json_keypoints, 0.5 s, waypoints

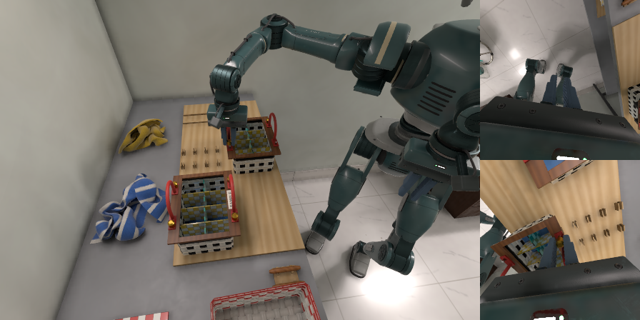R 327 -531 136, -1 0 -100, 43 -90 -1, 15. L 338 -53 204, 0 0 -100, -2 -100 0, 14. Base. Camera 786 -228 614, -60 -35 -72, -50 87 0
{"right": {"points": [328.2, -531.0, 255.9, 319.0, -515.3, 136.0, 334.0, -546.7, 135.8]}, "left": {"points": [338.5, -52.7, 323.6, 338.0, -69.9, 203.7, 338.7, -36.1, 203.6]}, "base": [0.0, 0.0, 0.000]}

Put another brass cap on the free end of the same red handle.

{"right": {"points": [327.6, -531.0, 238.4, 321.7, -522.0, 118.5, 330.3, -540.0, 118.4]}, "left": {"points": [338.4, -52.5, 323.7, 337.9, -69.7, 203.7, 338.6, -36.0, 203.7]}, "base": [0.0, -0.1, 0.000]}
